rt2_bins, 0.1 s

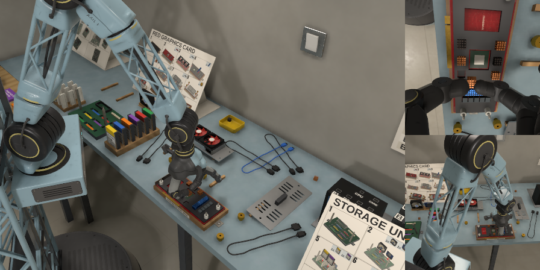R 490 -170 66, 7 4 -100, 89 45 8, 6, tips 0 -17 158, 30 106 171, 0 13 160, -30 106 171. Base. Camera 275 -1038 983, 23 76 -61, 96 -28 0

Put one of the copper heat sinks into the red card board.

0 125 126 124 128 128 128 255 128 128 128 128 128 128 128 128 128 128 128 128 128 128 128
